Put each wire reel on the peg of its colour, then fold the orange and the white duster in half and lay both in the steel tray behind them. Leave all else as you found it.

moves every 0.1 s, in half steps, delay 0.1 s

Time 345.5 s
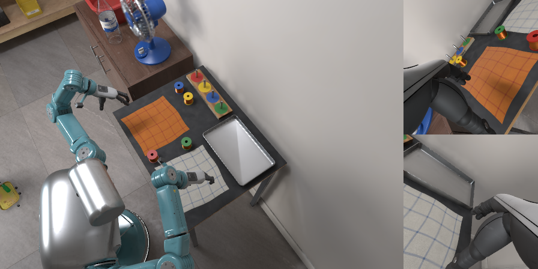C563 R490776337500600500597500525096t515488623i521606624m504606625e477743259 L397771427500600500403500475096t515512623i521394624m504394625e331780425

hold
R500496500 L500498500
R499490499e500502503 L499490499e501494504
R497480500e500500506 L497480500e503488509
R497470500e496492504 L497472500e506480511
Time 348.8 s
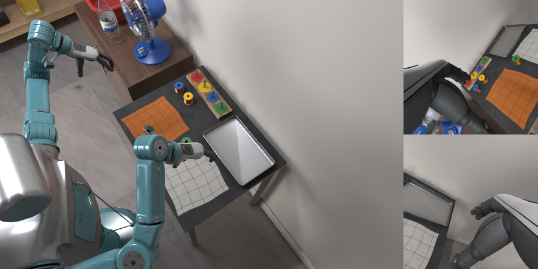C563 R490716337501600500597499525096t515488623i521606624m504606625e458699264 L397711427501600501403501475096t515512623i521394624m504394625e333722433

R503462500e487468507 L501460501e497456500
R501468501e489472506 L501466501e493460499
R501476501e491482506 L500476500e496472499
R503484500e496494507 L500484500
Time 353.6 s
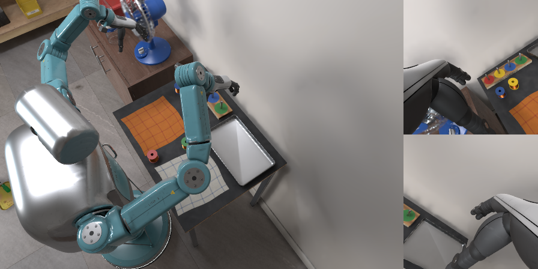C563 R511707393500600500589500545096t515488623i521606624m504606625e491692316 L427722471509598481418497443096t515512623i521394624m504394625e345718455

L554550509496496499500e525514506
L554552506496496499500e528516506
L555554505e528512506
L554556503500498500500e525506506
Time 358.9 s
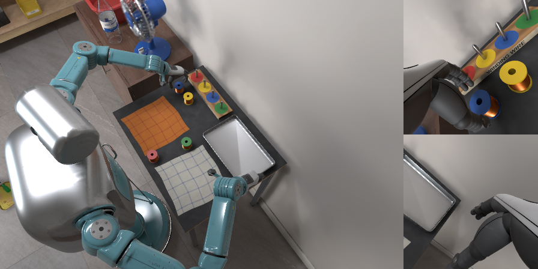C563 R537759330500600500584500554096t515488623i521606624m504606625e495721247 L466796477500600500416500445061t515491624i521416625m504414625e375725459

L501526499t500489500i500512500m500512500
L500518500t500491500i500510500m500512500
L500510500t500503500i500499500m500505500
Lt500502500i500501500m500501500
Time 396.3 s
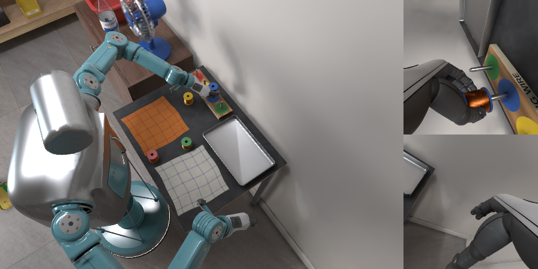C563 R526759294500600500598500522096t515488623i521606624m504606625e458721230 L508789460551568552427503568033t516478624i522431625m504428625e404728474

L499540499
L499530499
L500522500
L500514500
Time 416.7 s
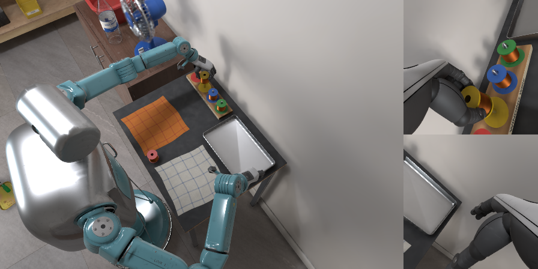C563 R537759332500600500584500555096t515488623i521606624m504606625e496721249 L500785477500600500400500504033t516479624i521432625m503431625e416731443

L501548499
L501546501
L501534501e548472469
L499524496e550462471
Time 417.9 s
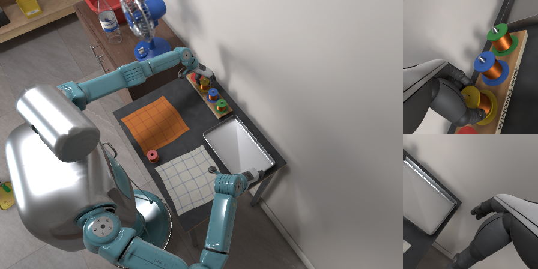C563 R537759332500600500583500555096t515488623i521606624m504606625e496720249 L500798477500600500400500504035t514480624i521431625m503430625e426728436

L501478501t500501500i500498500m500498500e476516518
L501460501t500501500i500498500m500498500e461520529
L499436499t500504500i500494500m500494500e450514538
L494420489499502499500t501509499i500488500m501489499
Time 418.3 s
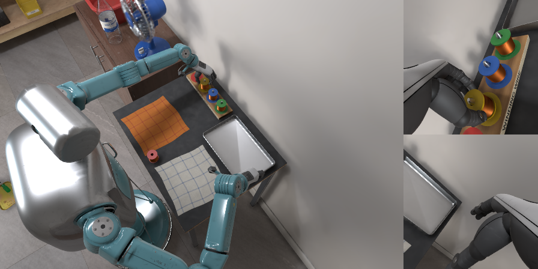C563 R537759332500600500584500555096t515488623i521606624m504606625e496720249 L500792477500600500400500504042t514484624i521428625m503426626e420732440

L481436463500506500500t501513500i500484500m501485499
L468462436500512500500t501515500i500483500m501484500
L459488417499516501500t500513500i500486500m500486500
L454502408497518500500t500508500
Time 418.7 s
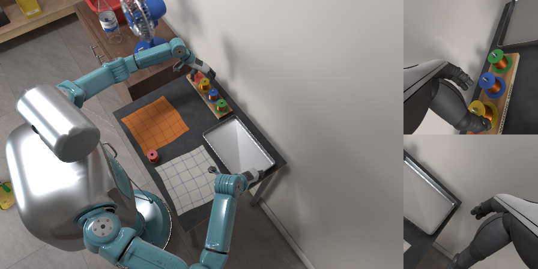C563 R537759332500600500583500555096t515488623i521606624m504606625e496721249 L495781468500600501400500510074t515498624i521409625m504409625e406735448

L453508400497518500500
L452510399497520500500
L452512402500522500500
L452512402500524500500
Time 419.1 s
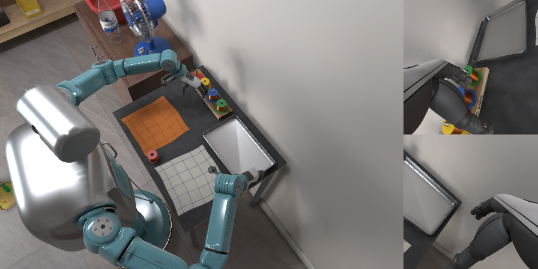C563 R537759332500600500583500555096t515488623i521606624m504606625e496721249 L485782448500600500403500523086t515504624i521403625m504403625e392742450

L453512400497524500500
L453512400497524500500
L453512403499526501500
L453512403499526501500
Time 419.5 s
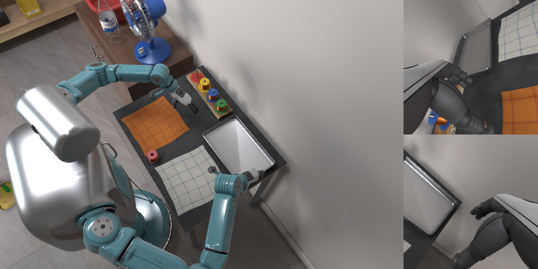C563 R537759332500600500584500555096t515488623i521606624m504606625e496721249 L474785427500600501408500539086t515504624i521403625m504403625e384745450

L453512403499524501500
L453510403499524501500
L452510405500522500500
L449512405500522500500
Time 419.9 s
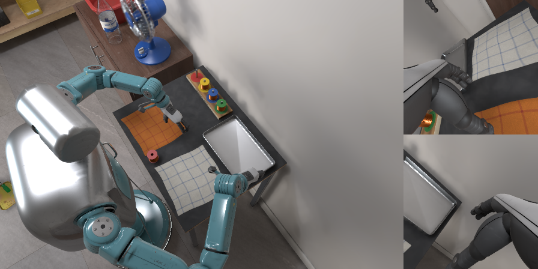C563 R537759332500600500584500555096t515488623i521606624m504606625e496721249 L464787406500600501417500555086t515504624i521403625m504403625e380748449

L442512409497522500500
L435512416499520501500
L429514427499518501500
L427514437500516500500
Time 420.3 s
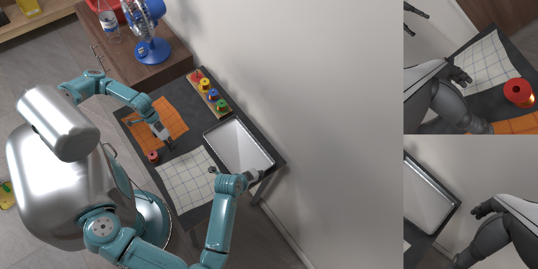C563 R537759332500600500584500555096t515488623i521606624m504606625e496721249 L451790388500600500426500567086t515504624i521403625m504403625e377752446

L438510454500512500500
L455506468499508501500
L476504484499504501500
hold
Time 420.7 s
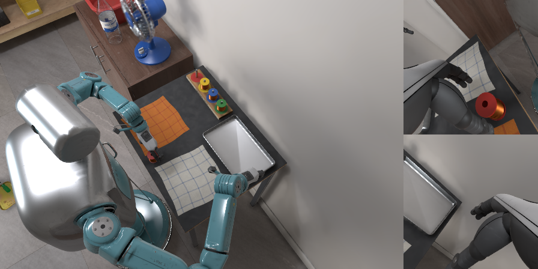C563 R537759332500600500583500555096t515488623i521606624m504606625e496721249 L439792379500600500431500573086t515504624i521403625m504403625e372755445

hold
L500500500
hold
L500504500t500495500i500504500m500504500
L500514500t500490500i500510500m500510500
L500528500t500488500i500512500m500512500
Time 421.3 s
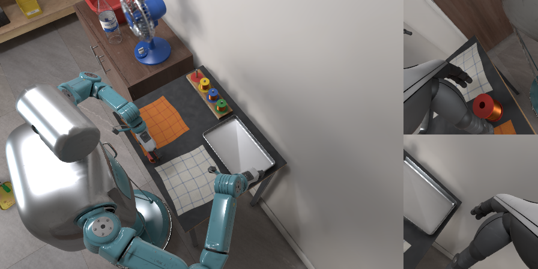C563 R537759332500600500584500555096t515488623i521606624m504606625e496721249 L439792378500600500431500573084t515503624i521404625m504403625e371755444

L501540501t500488500i500512500m500512500
L501542501t500488500i500512500m500512500
L500536500t500489500i500512500m500512500
L500526500t500490500i500512500m500512500
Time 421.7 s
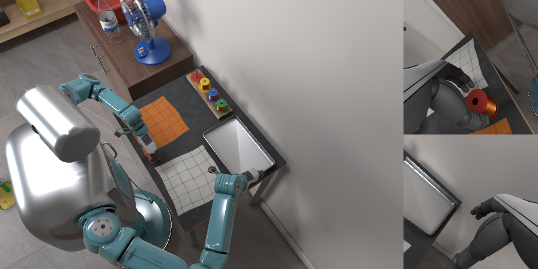C563 R537759332500600500584500555096t515488623i521606624m504606625e496721249 L439800378500600500431500573053t515488624i521420625m504419625e369756443

L500514500t500491500i500505500m500511500
L500506500t500503500i500505500m500505500
Lt500499499i500503499m500500499
Lt501486497i500510497m500503498
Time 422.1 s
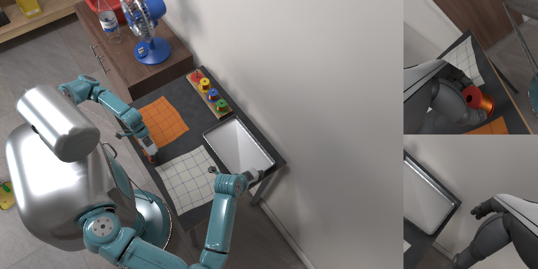C563 R537759332500600500584500555096t515488623i521606624m504606625e496721249 L439803378500600500431500573038t515482625i521429626m504430626e368757442

L499502501t502473493i499516495m500507497
Lt503469491i499519494m501509497
Lt502478495i499514496m501506498
Lt502480496i499514497
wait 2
L501482501
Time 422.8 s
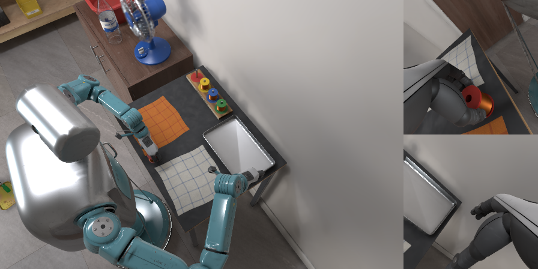C563 R537759332500600500584500555096t515488623i521606624m504606625e496721249 L439803378500600500431500573035t515480624i521430625m504430625e368757442

L501464507
L514446528500496500500t502478495i500515496
L523440553500492500500t502479495i500514496
L533452577500484500500t502476494i499516495m500507498
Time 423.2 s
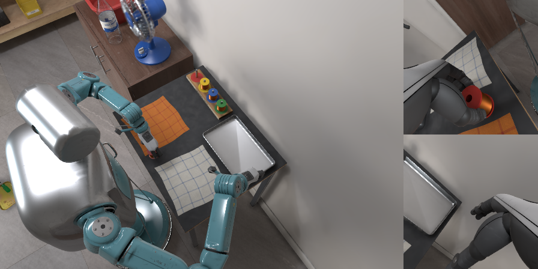C563 R537759332500600500584500555096t515488623i521606624m504606625e496721249 L441795383500600500430500571035t515480624i522430625m504430625e369754445

L540470592500478500500t502473493i499518495m500508498
L544480600500472500500t503470491i499520494m500509497
L544480600501468499500
L544480600501466499500
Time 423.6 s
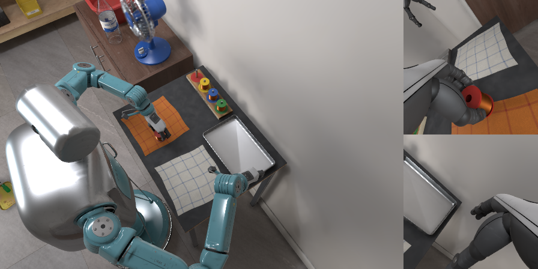C563 R537759332500600500584500555096t515488623i521606624m504606625e496721249 L449789402499600500419500558034t515480624i522431625m503430625e368746451

L543480601500464500500
L543482601500462500500e504478513
L543480598501462499500
L543480598501462499500
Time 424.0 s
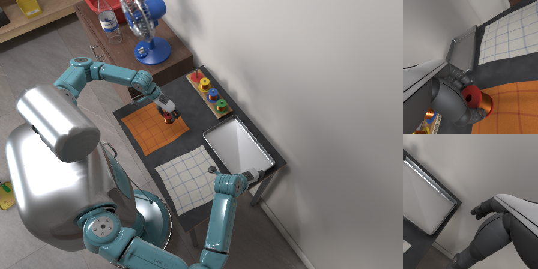C563 R537759332500600500584500555096t515488623i521606624m504606625e496721249 L458785423500600499406500535034t515479624i523431625m503430625e368741454

L543480598500460500500
L544480600500460500500
L544482600503462500500
L543482598503462500500
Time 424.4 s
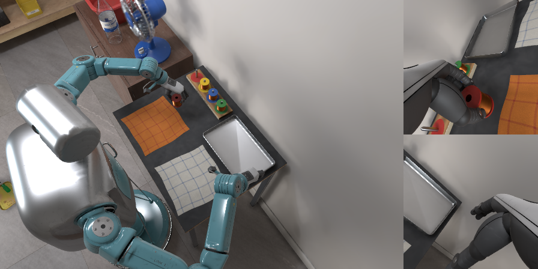C563 R537759332500600500584500555096t515488623i521606624m504606625e496721249 L467782442500600499401500510034t515479624i523431625m503430625e372740455

L541482599501462499500
L543486601501464499500
L544490600501466499500
L544494600501468501500
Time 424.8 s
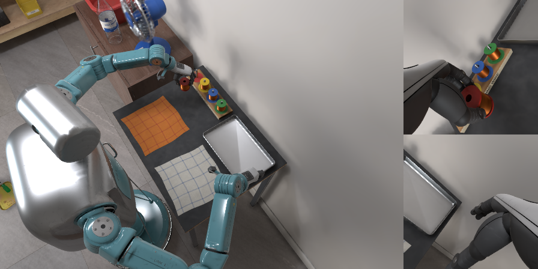C563 R537759332500600500584500555096t515488623i521606624m504606625e496721249 L477778466500600499402500480034t515479624i523431625m503430625e381739454

L544498600501470501500
L541500594501472499500
L537502587503478497500
L529504567503488500500
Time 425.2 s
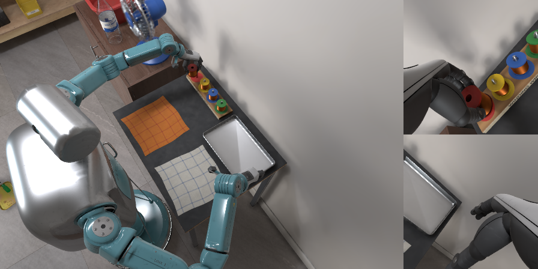C563 R537759332500600500584500555096t515488623i521606624m504606625e496721249 L486778486500600499409499459034t515479624i523431625m503430625e395737452

L519506543503496500500
L511504520
hold
hold
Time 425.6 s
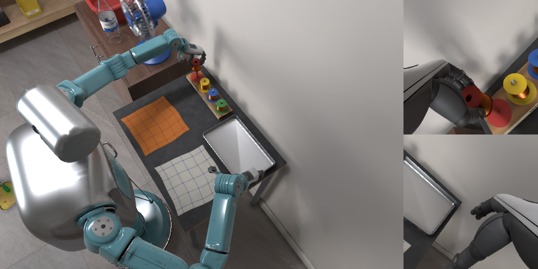C563 R537759332500600500584500555096t515488623i521606624m504606625e496721249 L489779495500600499410500456034t515479624i523431625m503430625e405733450

hold
L500504500
L501508501
L501512501
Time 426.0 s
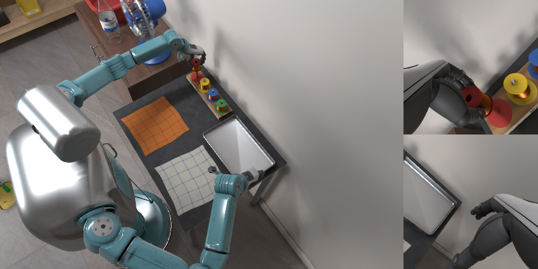C563 R537759332500600500584500555096t515488623i521606624m504606625e496721249 L489780495500600500410500456034t515479624i523431625m503430625e405733449

L501514499t504471491i497520493m502510497
L500520500
L500526500
L500536500
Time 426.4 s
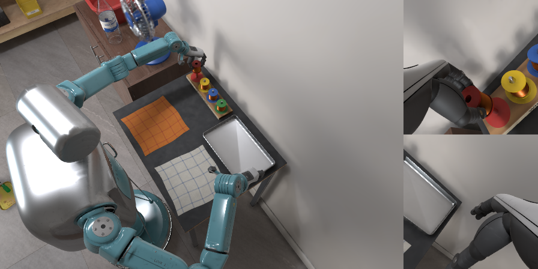C563 R537759332500600500584500555096t515488623i521606624m504606625e496721249 L490784495500600500410500456033t517479624i520431625m505430625e406734449

L499544499
L499548499
L500544500
L500536500
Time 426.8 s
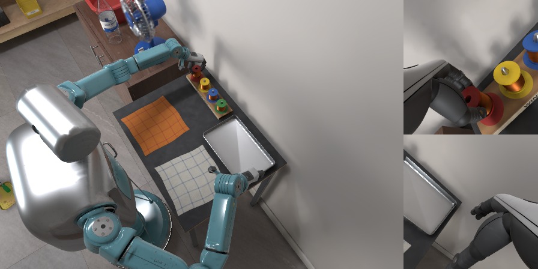C563 R537759332500600500584500555096t515488623i521606624m504606625e496721249 L490794495500600500410500456033t517479624i520431625m505430625e407737446

L500524500t500471491i500519494m500509497
L500512500
hold
hold
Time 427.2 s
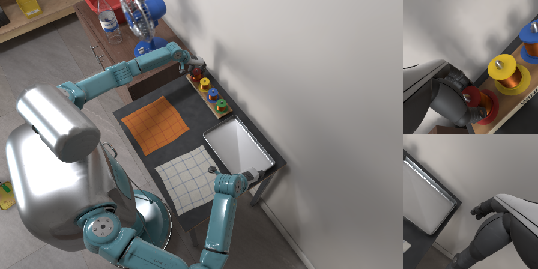C563 R537759332500600500584500555096t515488623i521606624m504606625e496721249 L490798495500600500410500456033t517479624i520431625m504430625e410738444

hold
Lt500485497i500510498m500505499
Lt501500500i500500501m500501500
L499500501t500501500i500499500m500499500
L500496500t500501500i500498500m500498500
L500478500t500501500i500498500m500497500
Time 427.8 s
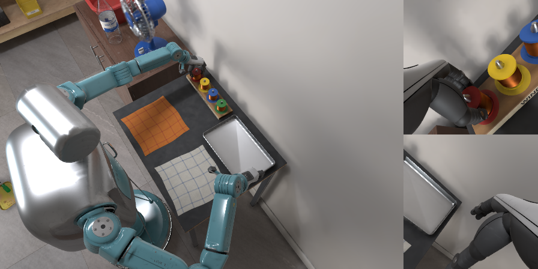C563 R537759332500600500584500555096t515488623i521606624m504606625e496721249 L490798495500600500410500456037t517482624i520430626m504429625e409738445

L500456500t500502500i500497500m500497500
L496428499t499507500i500492500m500492500
L490412493t498512499i500486499m500486500e461478529
L475430480t498514500i500483500m500483500
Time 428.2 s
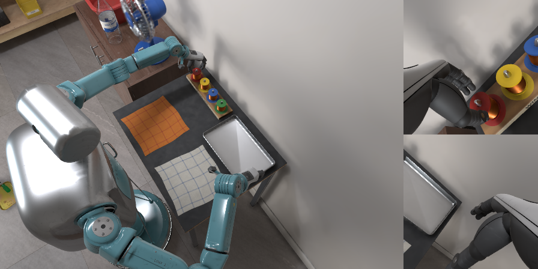C563 R537759332500600500583500555096t515488623i521606624m504606625e496721249 L489787494500600500410500456049t517487625i520423626m504423625e406737447

L464462471t499515500i501483500m500483500
L473486478
hold
Li500498500
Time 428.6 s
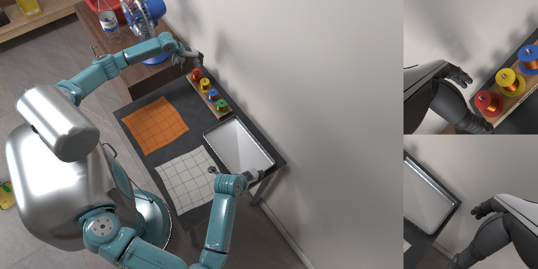C563 R537759332500600500584500555096t515488623i521606624m504606625e496721249 L484779490500600500410501456085t516504624i521404626m504404625e395736452

hold
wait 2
Lm500501500
Lt499501500i498498500m500514498
Lt499504499i496495499m500540483
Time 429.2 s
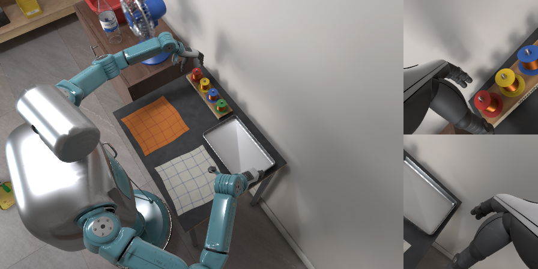C563 R537759332500600500584500555096t515488623i521606624m504606625e496721249 L484779490500600500410500456086t516504624i521403626m504403625e395736452

Lt500507499i495493498m501546464
Lt500507499m502534454
Li498497499
hold
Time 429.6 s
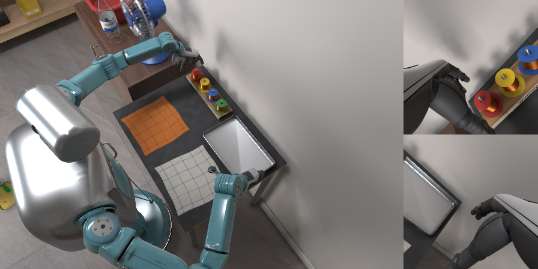C563 R537759332500600500584500555096t515488623i521606624m504606625e496721249 L484779490500600500410500456072t515511623i516396624m505453589e395736452

Lm501501496
hold
hold
Ri499500500m500495500
Ri497500500m500471496
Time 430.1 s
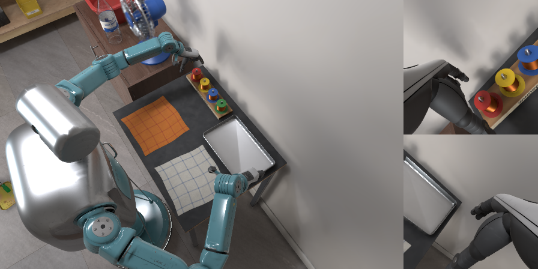C563 R537759332500600500584500555096t515488623i521606624m504606625e496721249 L484779490500600500410500456072t515512623i515394624m506457575e395736452

Ri495500500m501447477
Rm502449460
Ri497500500m502470456
Rm501490472
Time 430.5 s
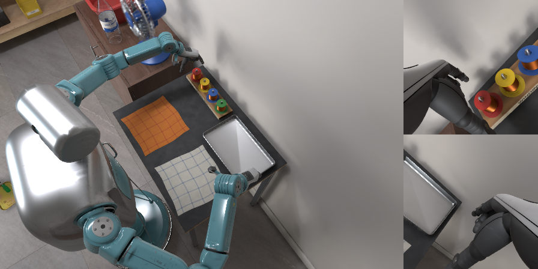C563 R537759332500600500584500555080t515488623i517605624m505562611e496721249 L484779490500600500410500456072t515512623i515394624m507457575e395736452

hold
hold
hold
hold
R486504511501500499500t500504501i500491501 L492502494501498499500t500491502i500510502
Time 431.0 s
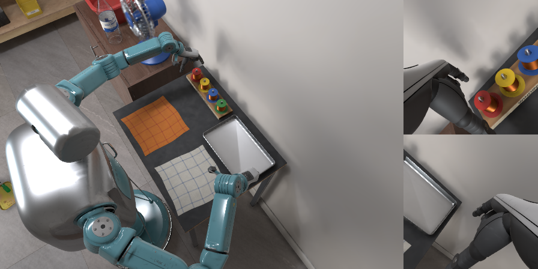C563 R537759332500600500584500555072t515488623i515605624m506544575e496721249 L484779490500600500410500456072t515512623i515394624m507457575e395736452

R469510525t500510501i500486501 L482504487t500485502i500516502
R447518540501500496500t500512501i500485501 L469506477503498497500t500485501i500516501
R433524554503500494500t500513500i500487500 L458508468501496496500t500489500i500512500
R421528563t500512500i500487500 L448510458501496496500t500491500i500511500
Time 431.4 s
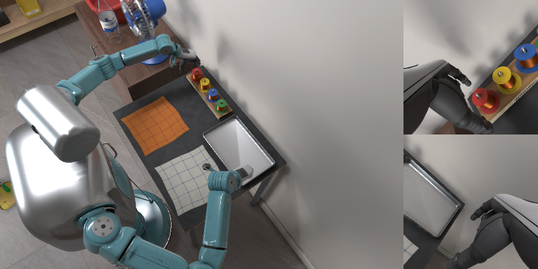C563 R531761337502600501584498555055t515497624i515591625m506544575e496723251 L480780487501600501411502455050t515499625i515410626m507457575e389738453

R417528567504498496500t500512500i500488500 L441512454503496494500t500489500i500512500
R416530568503498494500t500512500i500495500e508532565 L438512451503496494500t500490500i500506500
R416530568503500494500t500511500i500495500e506532572 L440512450501496496500t500491500i500505500
R416530568504500496500i500490499m500500499 L440512450501496496500t500499499i500505499m500500499
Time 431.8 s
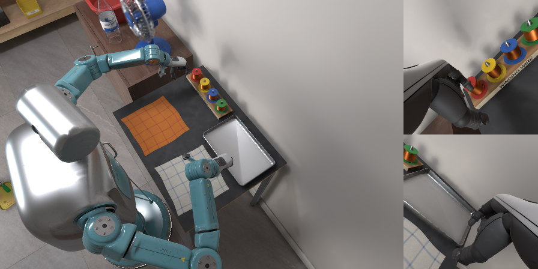C563 R514767351505600503583494556033t515512624i515577625m506544574e498730263 L468782478506600504413507452032t515486625i515423626m507457575e372739455

R416530568504500496500t500499500i500498500m501500500 L438512451501496496500t501486497i502519496m500500497
R417528567503500494500t500501500i500501500 L438512451503496494500t500498500i499500500m499500500
R416530565503498494500 L438512451503496494500t500490499i500506499m500500499
R417530567504498496500m499500500e475532589 L438512451503496494500t500504501i499491502m500500502
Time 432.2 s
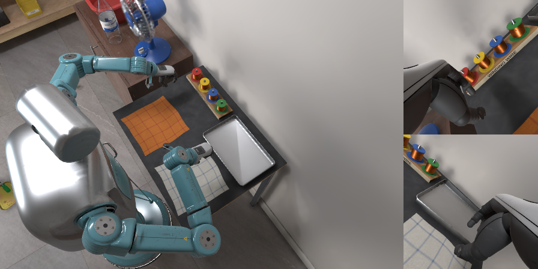C563 R496774366509599506583489555027t515517624i515573625m507543574e497738281 L455784468509599506415511449016t516477623i516434624m506457573e357735454

R417530567504500496500e468528590 L438512451501496496500t500504501
R417528567503500494500e461528591 L438512448501496496500
R414528567503498494500e452528589 L438512451501496496500
R414530567504498496500e445526584 L438516451501496496500t500501500
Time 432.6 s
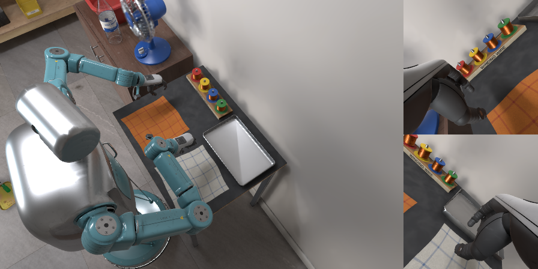C563 R479780380513599508582485555025t515519624i515574625m506543574e490745300 L442787457513599509417516447023t515480625i515426626m506457575e345726454

R417530567504500496500e441522580 L441518451501496496500
R419534565504500496500e434520576 L443526453501496496500
R420538564e423530564 L448534458
R430550557501498499500e410548540 L459538467501498499500
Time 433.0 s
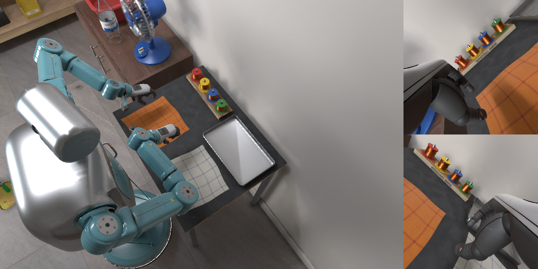C563 R461787395516598511581481555025t515519624i515575625m506543574e478750317 L430791447516598511419520445024t515481625i515426626m506457575e341716455

R444558546e415550522 L473540478
R466554528501500499500e438540505 L486534489
R484544513e460530494 L493526496500500500500
R497524503e482518490 L499514499
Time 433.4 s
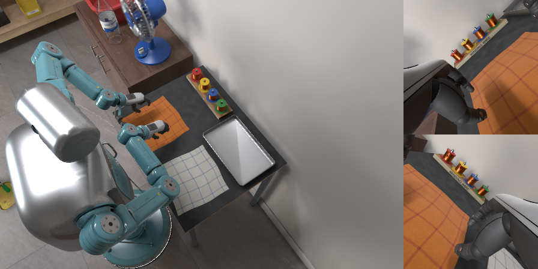C563 R449798404517598511581479555025t515519624i515575625m506543574e461759324 L423799442517598512419521445024t515481625i515426626m506457575e339720453

R500508500
L500500500
hold
L500502500
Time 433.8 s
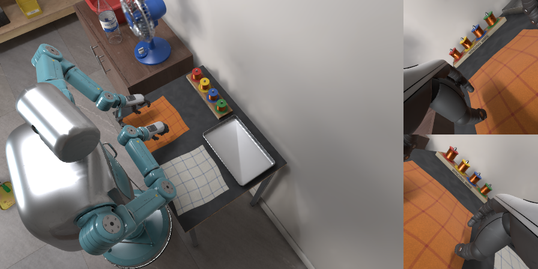C563 R448801405517598512581479555025t515519624i515575625m506543574e458761323 L423800441517598512419521445024t515481625i515426626m506457575e339722452

R501508499 L499508501
R500516497 L499516501e501510499
R500522497 L500522500
R501524499 L500522500
